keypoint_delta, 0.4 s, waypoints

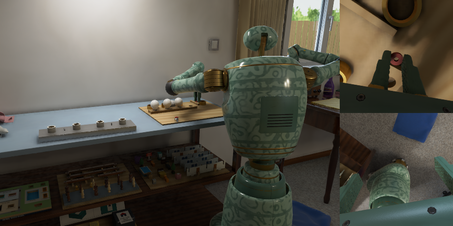R 783 351 1881, -1 100 0, 98 1 -21, 110. L 187 469 1914, 1 100 0, 72 -1 -70, 18. Base. Camera 522, 0 28 96, 100 -1 0

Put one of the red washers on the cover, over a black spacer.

R500500500495499500504499498 L459432460492501518510501482 B500500500
